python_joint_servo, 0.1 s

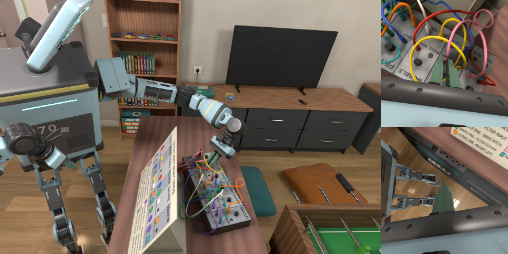R joints 99 31 -78 131 -86 69 -9, 288 8 185, -16 50 -85, 95 30 0, 0. L joints 57 72 -40 67 116 -92 -101, 429 521 73, 1 -62 -78, -100 -2 0, 8. Torso joints 470. Base. Camera 1005 -9 781, -68 48 -55, 54 84 7
right.servo_j([1.729, 0.542, -1.368, 2.281, -1.509, 1.206, -0.164])
right.gripper.move(0.000)
left.servo_j([0.995, 1.264, -0.705, 1.170, 2.016, -1.602, -1.768])
left.gripper.move(0.008)
torso.move(0.470)
base.move(0.000, 0.000, 0.000)

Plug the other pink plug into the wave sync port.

right.servo_j([1.730, 0.540, -1.367, 2.279, -1.508, 1.206, -0.164])
left.servo_j([0.994, 1.260, -0.710, 1.170, 2.004, -1.597, -1.766])
left.gripper.move(0.000)
